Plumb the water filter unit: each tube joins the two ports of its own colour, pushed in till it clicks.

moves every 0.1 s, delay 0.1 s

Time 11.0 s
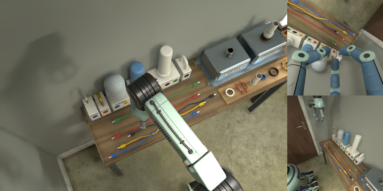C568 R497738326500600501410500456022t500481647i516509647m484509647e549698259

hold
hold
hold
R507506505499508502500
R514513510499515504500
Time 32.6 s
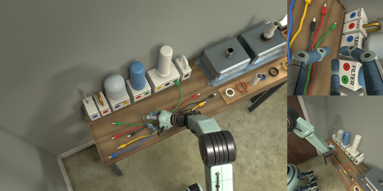C568 R497827344419558507473452584023t500481647i517510646m483510646e553717292

R477499480499482496500
R477499479499482496500
R477500479499482496500
R477500479499482496500
R478500480499482495500
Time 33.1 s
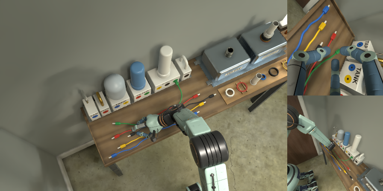C568 R486827333425564482446456572023t500481647i517510646m483510646e546718291

R478501480498482495500
R479504482498482496500
R481507483499483496500
R481516483500485497500
R480525482501487498500
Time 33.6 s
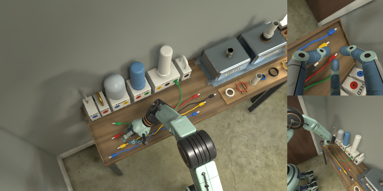C568 R475829322441570459421464550023t500481647i517510646m483510646e537724293

R482533484501489498500
R486535487501491498500
R493523493501494499500
hold
hold
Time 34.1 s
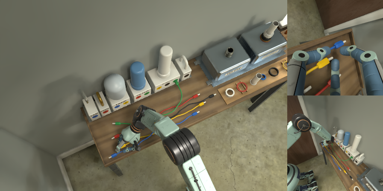C568 R468844315451572450413465535023t500481647i517510646m483510646e529733297

hold
R492500493t500503500i497498500m503498500
R486502487t500503499i496498499m503498499
R488505489t500503500i497498500m503498500
R493507494t500503498i496498498m504498498
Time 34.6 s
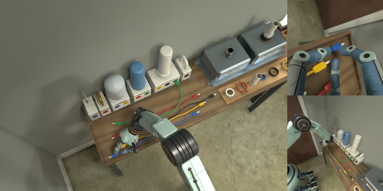C568 R464845311451572451413465536017t500484646i514508646m486508646e526733295

R496508500t500500501i500500501m501499501
R497509504t500503499i496498498m504498498
R498510505t500506497i492495496m507495496
R498510505t500502499i498499499m502499499
R499508504t500503499i496498499m504498499
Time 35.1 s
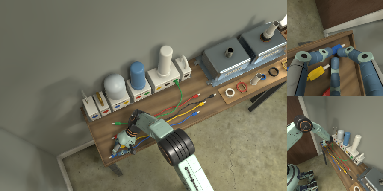C568 R462850312451572451413465536004t500489644i508505643m492505643e525738297

R500507502t500499503i502501504m498501504
R501508501t500499503i505503503m499500503
R500510501t500500502m500500502
R499510500t500502502m503498501
Rt500501502m504497500
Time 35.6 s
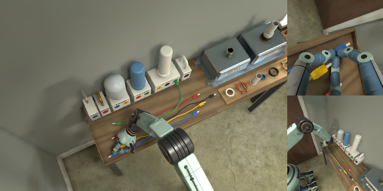C568 R463851313450571450414465536005t500493645i513508645m492506647e525739298

Rt500501502i502500501m504497500
R498506499t500502502m500498500
R497498499t500499501i500499500m502496498
R497487499t500503498i493495497m508493495
R498474499t500505497i491495496m511491494
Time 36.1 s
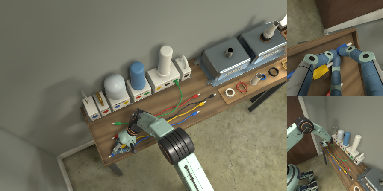C568 R463848313451572451413465536004t500495647i513508646m493505647e525737297

R500466500t500507496i491495496m511492494
R500477500t500507496i494496497m511492493
R500492500t500508496i494496497m512491492
Rt500509495i493496496m513491491
Rt500510494i492495495m514490490
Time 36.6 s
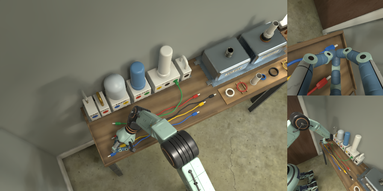C568 R463839313451572451413465536000t500495646i508505644m495505647e527731294

R500501500500499500500
R502503502500498500500t500504496i496498497m508493493
R504506505500496500500t500493500i503502501m496500498
R505507507500495500500t500486501i508505503m488505500
R505507506500496500500t500486501i508505503m488506501
